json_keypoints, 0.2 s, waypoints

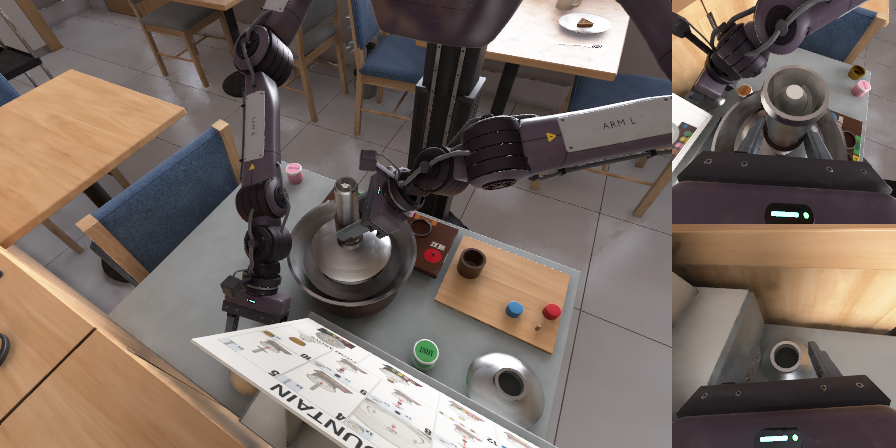R 739 -56 827, 75 16 -64, 22 -98 0, 68. L 471 6 953, 22 -67 -70, -95 -32 0, 51. Base. Camera 802 230 1455, -49 -37 -79, -52 85 -8
{"right": {"points": [649.7, -75.7, 904.2, 729.8, -13.0, 826.7, 748.9, -99.2, 827.1]}, "left": {"points": [444.3, 87.2, 1037.3, 437.4, -4.9, 952.9, 504.4, 17.4, 952.7]}, "base": [0.0, 0.0, 0.000]}

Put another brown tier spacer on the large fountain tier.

{"right": {"points": [649.7, -75.7, 904.1, 729.8, -13.1, 826.6, 748.9, -99.3, 827.0]}, "left": {"points": [444.4, 87.5, 1023.5, 443.1, -2.7, 939.2, 499.0, 15.8, 939.0]}, "base": [0.1, 0.0, 0.000]}
